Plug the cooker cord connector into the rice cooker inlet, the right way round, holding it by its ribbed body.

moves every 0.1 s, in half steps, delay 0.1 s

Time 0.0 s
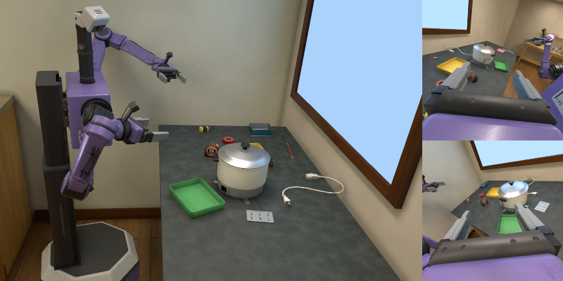C526 R465635540564527572572511432094e396691530 L467642701549509413414491450094e363609765

hold
R500496500 L500496500
R500484500e500484500 L500484500e500484500
R500468500e500468500 L500468500e500468500
R500450500e500452500 L500450500e500452500
R498436501e505440497 L498436501e496442498
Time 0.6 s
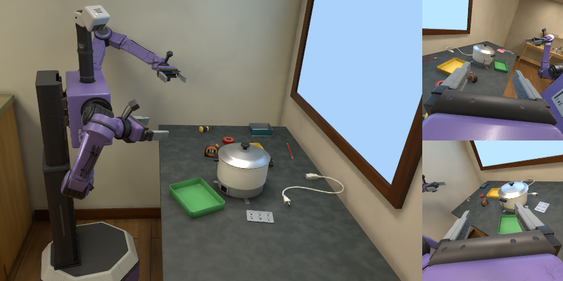C526 R465633540564527572572511432094e396689530 L467640701549509413414491450094e363607765

R498432501e505438497 L498432501e496440498
R500436500e503440498 L500436500e497440499
R500440500e502440499 L500440500e500442500
R500444500e498442501 L500444500e500444500
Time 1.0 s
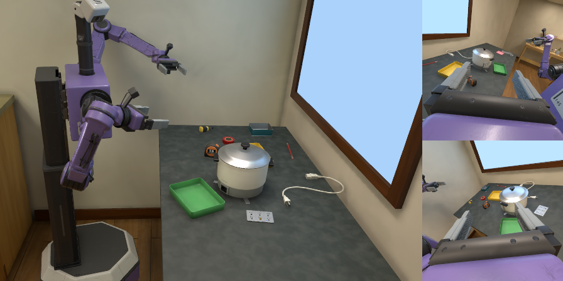C526 R465623540564527572572511432094e397679530 L467630701549509413414491450094e362598765

R500442500e500442500 L500444500e500444500
R500444500e498444501 L500444500e500444500
R500442500e500444500 L500442500e500444500
R500446500e500446500 L500444500e500444500
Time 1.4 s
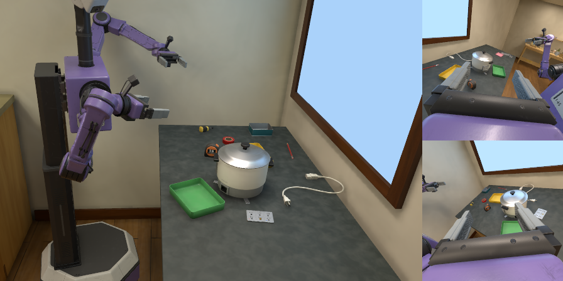C526 R465614540564527572572511432094e397670530 L467621701549509413414491450094e362589765

R500454500e498450504 L500454500e503448501
R500468500e494462506 L500468500e504458502
hold
hold
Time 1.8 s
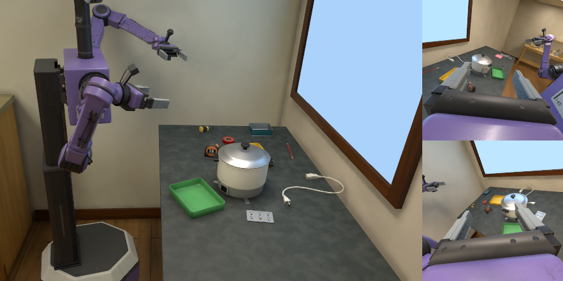C526 R465606540564527572572511432094e396662530 L467613701549509413414492450094e363580765

hold
hold
hold
B502500495
B505500487
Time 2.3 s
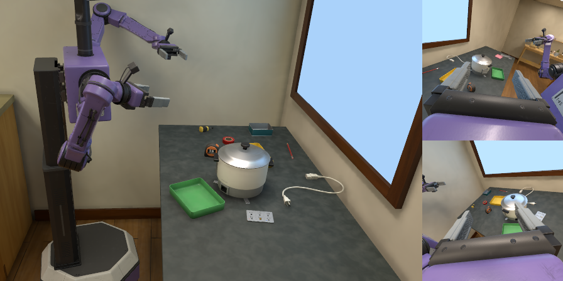C526 R465605540564527572572511432094e396661530 L467613701549509413414491450094e363579765

B510500477
R502500499 B514500467
B519499458
L503500498 B522499449
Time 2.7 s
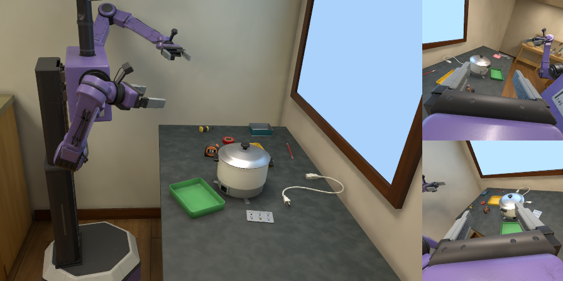C526 R462605536568527568568511428094e393661530 L473612696544509411411492455094e373579766

B525499441
R499500498 L501500497 B528498435
L501500497 B531498427
B534498423
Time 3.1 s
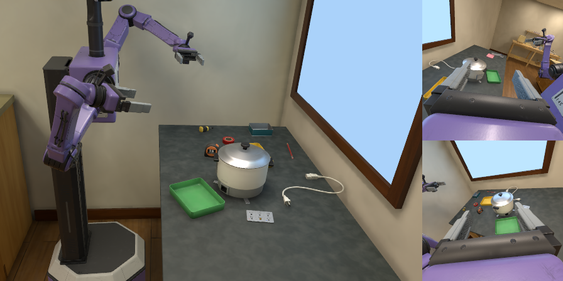C526 R453605524578527557556511418094e384661529 L489612681530509405405492470094e401579766

B535497419
B537497415
R499500498 B538497412
B539497413
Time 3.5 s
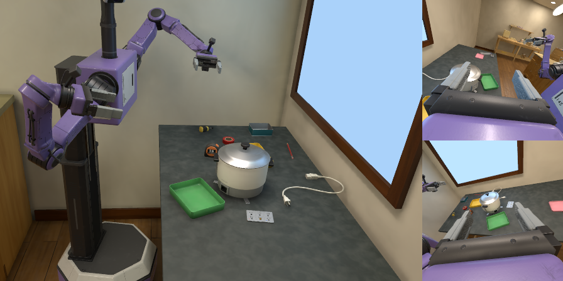C526 R437605510589527538536511407094e370661531 L508613654507509401401491492094e441579757

B538497411
B537497413
B536497416
B535497419
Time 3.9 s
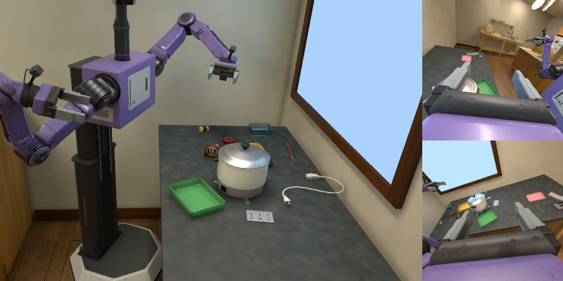C526 R417605500595527515512511401094e357661536 L521613622483509402402491516094e481579738

B534497424
B531498430
B528498437
R500500500 B525498443
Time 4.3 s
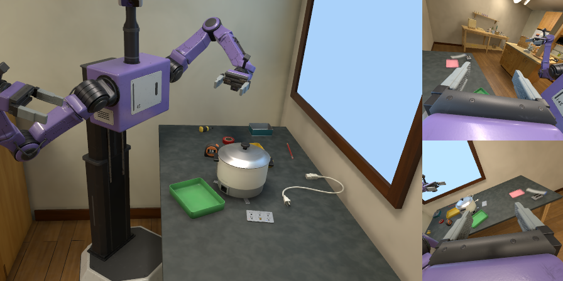C526 R397605494596527494491511401094e347661543 L526612591462509408408491537094e512579713

B522498450
B518499460
B513499470
R501498502 L500500504 B509499478
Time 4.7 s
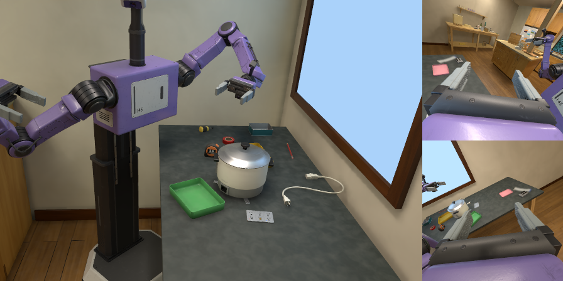C526 R384605493594527480476511403094e341661549 L525612571449509414414491550094e529579693

R502498503 B505499487
R502498503 L500498507
hold
hold
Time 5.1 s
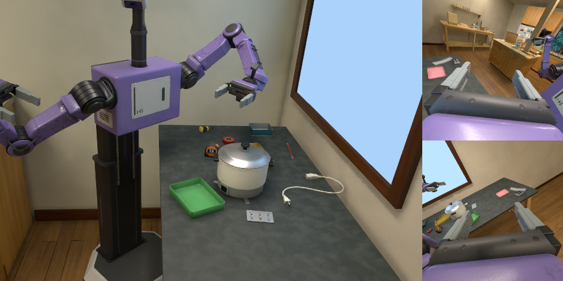C526 R381605493593527476472511405094e340661550 L524613565446509417416491554094e533579688

L500500500
hold
hold
R513508499499498503500 L515504494499494494462 B500500500
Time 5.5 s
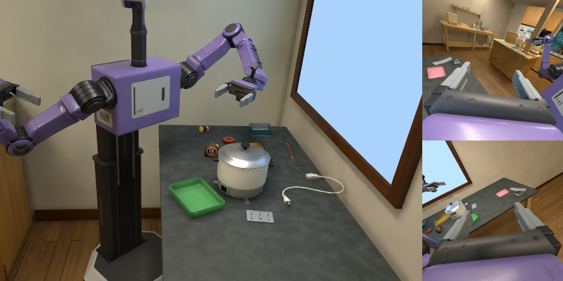C526 R381605493593527476472511405094e340661550 L524612566446509417416491554094e533579688

R530518499499496505500 L531510486496488486500
R550532499498492508500 L555518475495480475500
R567542496500492512500 L573526467494476469500
R576548495498490513500 L586528464495472464500
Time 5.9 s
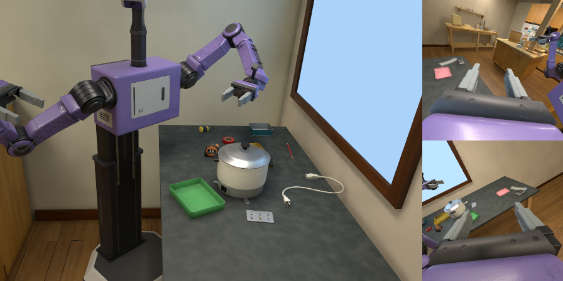C526 R384607493593529478474510404094e341662550 L528614564451511414413497550056e534579687

R579552493499490514500 L589530467496472461500
R579552496499488514500 L591532470497470458500
R579552496499488514500 L592532475498470457500
R577550497497488515500 L592534479501472458500
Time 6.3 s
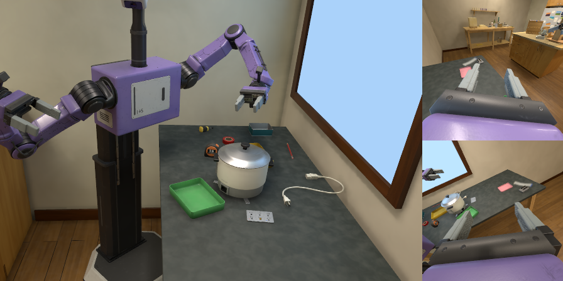C526 R397615492592536483479508403094e342664550 L542618558467517407408517536056e535580684

R579550496496490514500 L594534483503472457500
R579550496496490514500 L594534487504474459500
R579550496498490513500 L594534492505474458500
R577552497499488514500 L595534496508474458500
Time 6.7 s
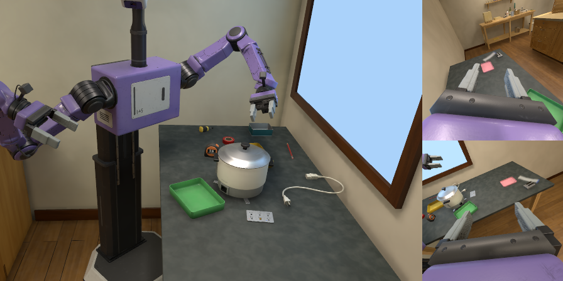C526 R409623491590543488485505401094e343664549 L556624555486523404411539522056e538582682

R578552499499488514500 L594534499512476456500
R577552502497488515500 L593536501514476457500
R576552504497490515500 L594538506515476459500
R576554507497490515500 L593538509518476459500
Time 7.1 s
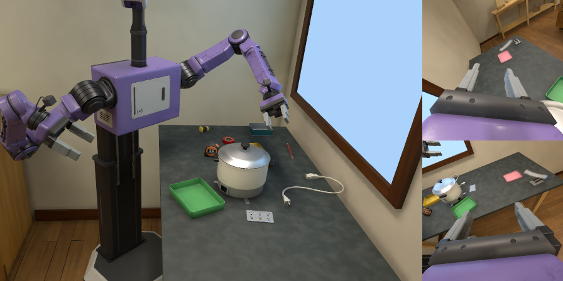C526 R422632491587550494491503400094e343663546 L571629554505529405420558514056e540585680

R574554512497490515500 L592538516520478458500
R575554517496488514500 L590538520523480459500
R572554521496488514500 L589540522524480461500
R571554523499488514500 L587542526526480462500
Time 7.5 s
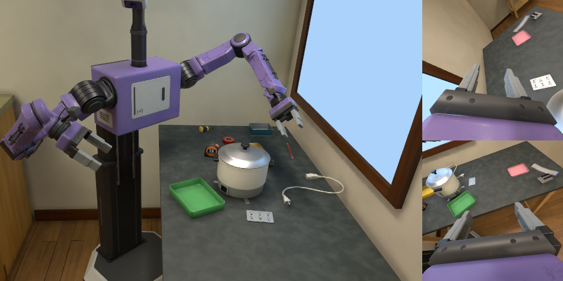C526 R434640493582557498497501400094e344660542 L586636556524536410434574512056e542588679

R569554527499488514500 L587542530530480464500
R569554532499488514500 L583544535531482466500
R567554535496486514500 L580544539534484467500
R565554541495484512500 L578548543535484468500
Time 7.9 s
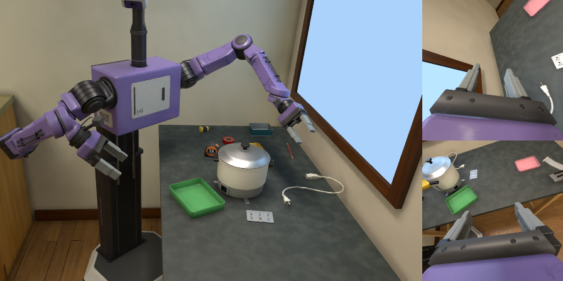C526 R446649497577563503504501400094e345657537 L600643560541542419448584518056e543589675

R563552545495484512500 L575550546539486471500e494484457
R560552548497484511500 L573552550541486474500
R559550549497484511500e511454459 L568552553542488476500
R556552553497484511500e512438456 L564554558545488478500
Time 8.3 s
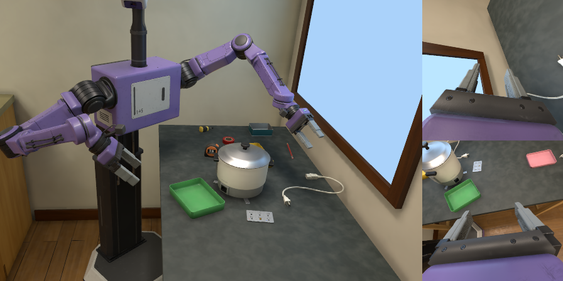C526 R456658503572569508512499401094e346652532 L613651567554549432461586532056e543587669

R555550556496484509500e514426453 L560554560546490480500
R553550559496484509500e519410450 L555556563548492484500
R550548563496484509500e529398446 L550558566549494488500
R549548564497484511500 L544560567548494491500
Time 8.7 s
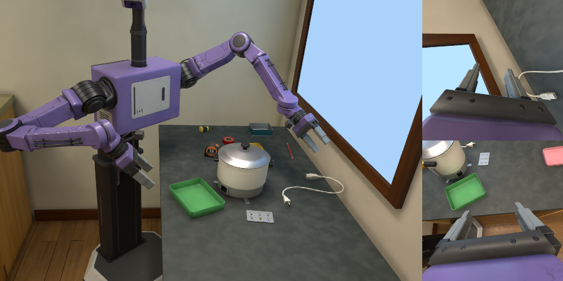C526 R465666512567573513522498402094e348641524 L623660577564558449468580551056e540583657

R547548565497484511500 L540562569550496494500
R545548566496486509500 L533562569549498497500
R545546566496486509500 L528562569551502500500
R545546569498486508500 L520560567550504503500
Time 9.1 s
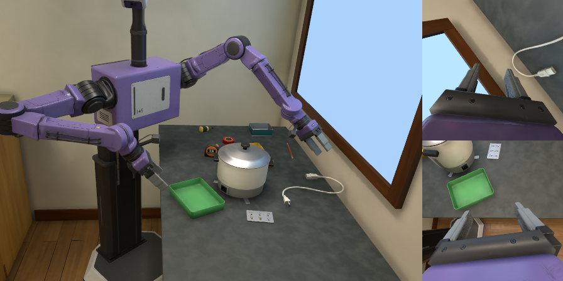C526 R473674522561578517530498405094e357620515 L629670588567567467470565570056e533583637

R545546569498484508500 L516560567550506506500
R546546571498484508500 L509564567547508510500
R547546570496484509500 L506566566546510512500
R548546571497484511500 L501566566546512515500
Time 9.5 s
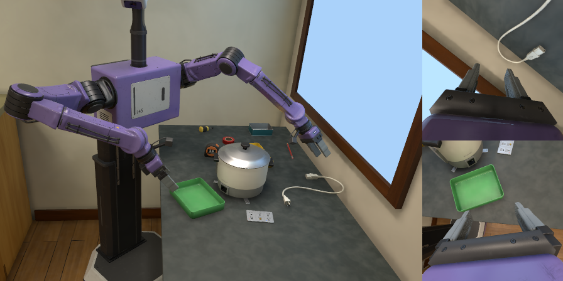C526 R480682533555581521538498407094e374605509 L633680598564575484472543586056e527594619

R547546570497484511500 L499566565545516518500
R546546571499484510500 L497564562543518519500
R545544569498486508500 L494562557539522519500
R541538562497488506500 L493554548533522518500
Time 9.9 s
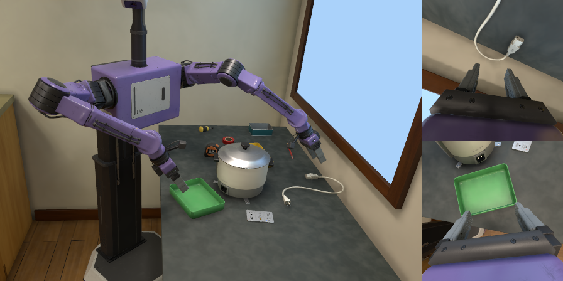C526 R488689544548585524546499411094e394599507 L633690609557582498477518596056e528604615

R534530550499490505500 L494542538525518515500
R522518534 L497526523515512510500
hold
R503502505500498500500
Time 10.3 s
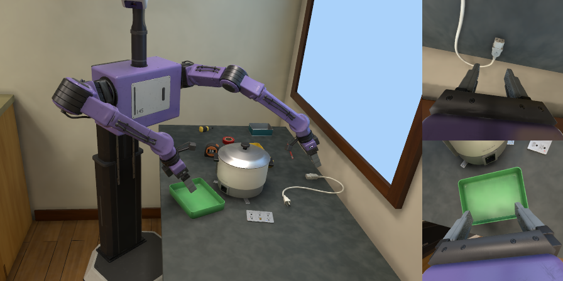C526 R493695552543587526551500414094e409598508 L632698615549587506487501599056e531609617

hold
hold
hold
hold
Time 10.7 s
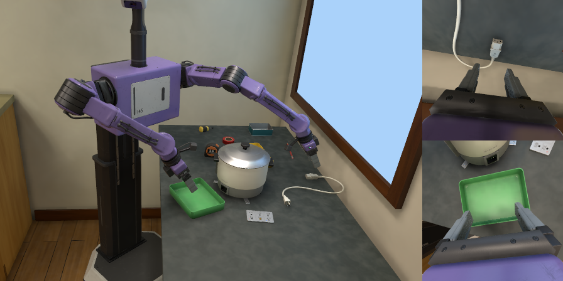C526 R494695553543587526552500414094e410599508 L632698616549587506488500599056e532610617

hold
hold
R500512500 L500512500
R503524501 L505528501501500502500
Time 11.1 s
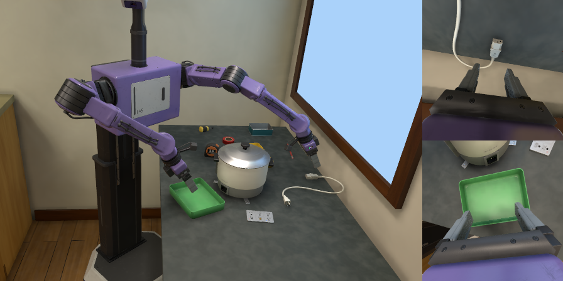C526 R494695553543587526552500414094e410599508 L632698616549587506487500599056e532610617

R505544501 L508548502499500503500
R508556502 L514558504
R508564502 L512558505499500503500
R504566500 L511554503
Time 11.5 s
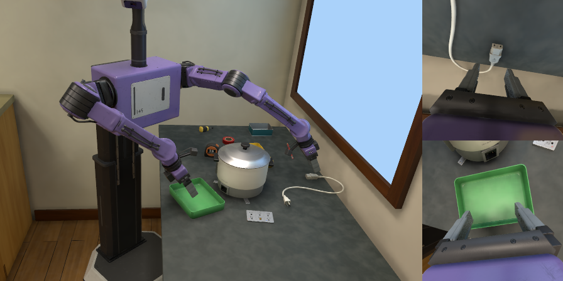C526 R495702553542587526552500414094e413601508 L633705616548588506487500599056e534614618

R495558496499500498500 L508546502
R482550492499502498500 L508542502500500500490
R470534492499510498500 L507534500
R461520493500518500500 L505528501500500500488
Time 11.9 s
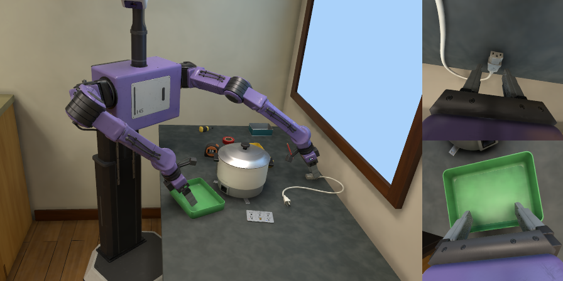C526 R494712553543587526552500414094e417607507 L635713616547588506487500599046e537621620

R459510496500524500500
R459504496500528500500 L500508500500500500466
R460502498500526500500
R464500498500526500500
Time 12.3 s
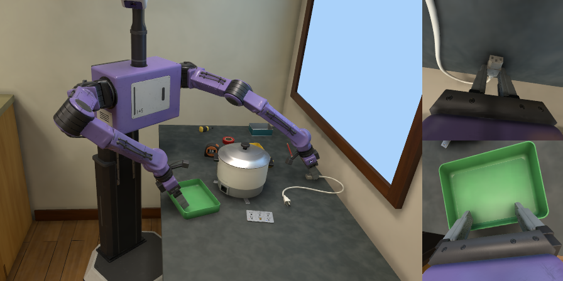C526 R487713552546587520540500408094e409613504 L636716617547588506487500599027e538625621

R469500499500522500500
R477500500500518500500
R484500500
R493500500
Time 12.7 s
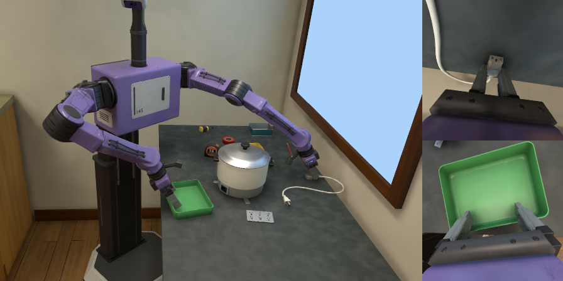C526 R483713552548587514529499404094e401618503 L635716616547588506487500599027e538625621

hold
hold
R501482502 L494484497
R504460500 L488470495500498500500
R506432494 L484464496500486500500
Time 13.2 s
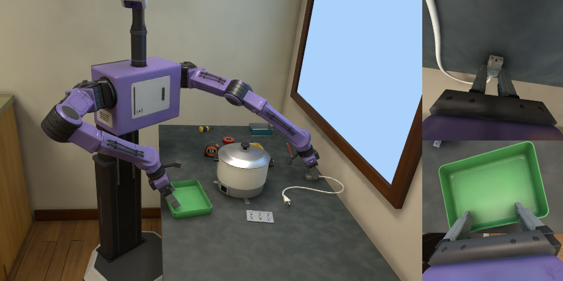C526 R482713552548587514528500404094e400618502 L635716616547588506487500599027e537625621

R503414482502502499500 L479472500500470500500e470496469
R495416459502504499500 L473482502500460500500
R484428433501508497500 L470488501501456497500
R476444415501508497500 L466492497501454497500
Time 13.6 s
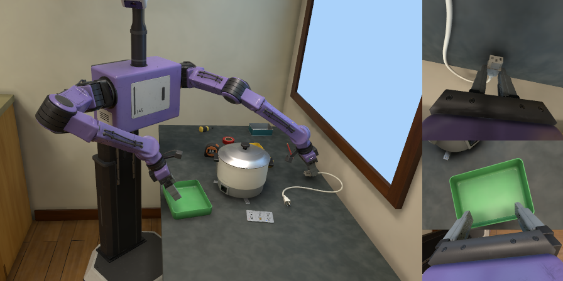C526 R482701549549586514527500404094e395609504 L632711616546588512476500597027e534622617

R472452403501510495500 L463492496502454499500
R470456400501510495500 L460492495500454500500
R470458400501510495500 L460494495500454500500
R470458400501510497500 L460498495500454500500
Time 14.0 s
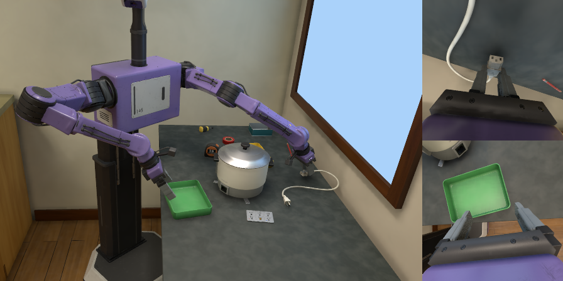C526 R478692535551585512522500402094e379607507 L627710615542588523452500588027e529624612

R470458400501510497500 L460500495500454500500
R469458398501510497500 L457502493500454500500
R468460401501510495500 L457502493500454500500
R467460399501510495500 L457504493502454499500
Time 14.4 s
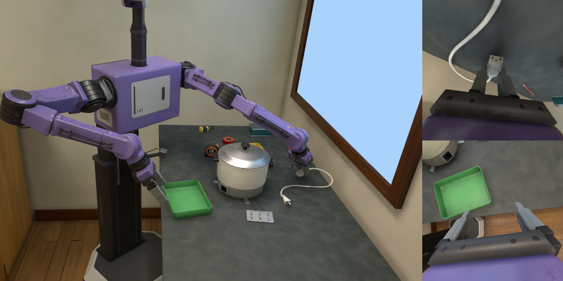C526 R473685519554584509517500401094e364613511 L620710615535588533431500573027e526626609

R468462401501510497500 L457506493502454499500
R472466412501510497500 L459510494500454500500
R477472428 L464512493500456500500
R485482453 L468516493500464500500
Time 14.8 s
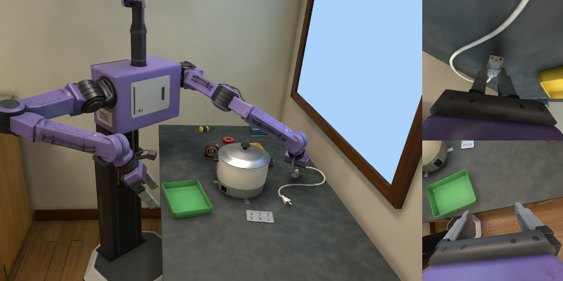C526 R468679504557582507512501401094e356622516 L613710613526587541415500553027e524628609

L473520493500474500500
R498496492498502501500 L480524493
L488524495
L496518498
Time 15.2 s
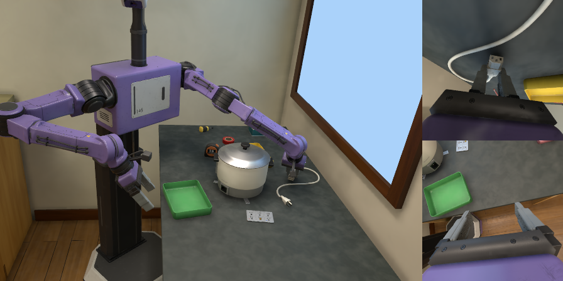C526 R466677498557582506510501400094e354624517 L608713612518587545407500538027e525630609

L500510500500500500529
hold
hold
hold
